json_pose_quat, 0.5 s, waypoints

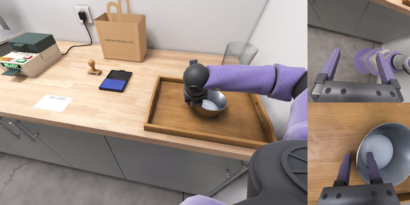R 315 -367 44, 19 -43 -88, -56 -79 26, 30. L 246 304 188, 47 -56 -68, -65 -75 16, 68. Camera 103 -45 408, 57 -39 -72, -56 -83 0
{"right": {"position": [0.315, -0.367, 0.044], "rotation": [0.183, 0.932, -0.271, 0.158], "gripper": 0.030}, "left": {"position": [0.246, 0.304, 0.188], "rotation": [0.206, 0.870, -0.292, 0.342], "gripper": 0.068}}

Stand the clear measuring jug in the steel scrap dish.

{"right": {"position": [0.316, -0.366, 0.044], "rotation": [0.184, 0.932, -0.269, 0.158]}}
